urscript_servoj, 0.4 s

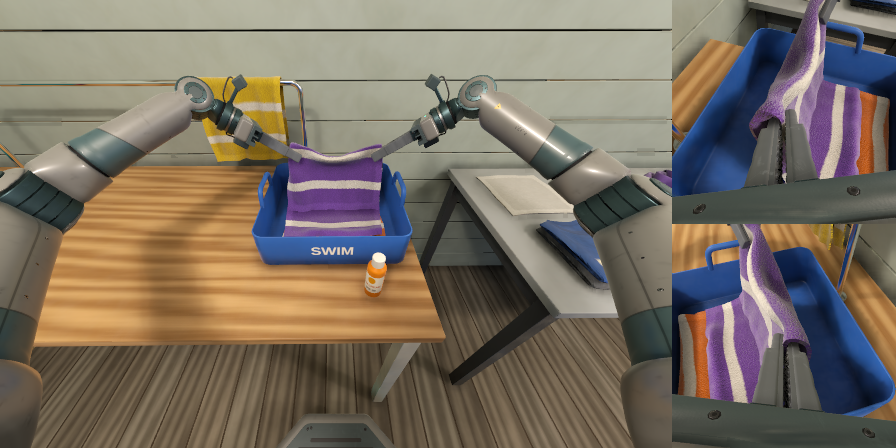R joints 85 39 -66 78 -66 68 -28, 747 -118 206, 18 77 -61, 92 -34 -17, 3. L joints 88 40 -72 81 116 -63 -26, 743 114 207, 20 -76 -61, -91 -38 17, 5. Torso joints 563. Base. Head 0 42. Camera 140 0 494, 74 0 -67, 0 -100 0
servoj([1.4832, 0.6766, -1.1518, 1.3687, -1.1443, 1.1909, -0.4960]) # right
rq_move(249) # right
servoj([1.5338, 0.7062, -1.2507, 1.4195, 2.0278, -1.1069, -0.4550]) # left
rq_move(245) # left
set_torso([0.563])
set_base([0.000, 0.000, 0.0000])
set_head([-0.0010, 0.7341])

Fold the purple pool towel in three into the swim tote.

servoj([1.5038, 0.6596, -1.1913, 1.3377, -1.1501, 1.1948, -0.3168]) # right
rq_move(254) # right
servoj([1.5559, 0.6896, -1.2873, 1.3869, 2.0214, -1.1194, -0.2773]) # left
rq_move(247) # left
set_base([0.000, 0.000, 0.0001])
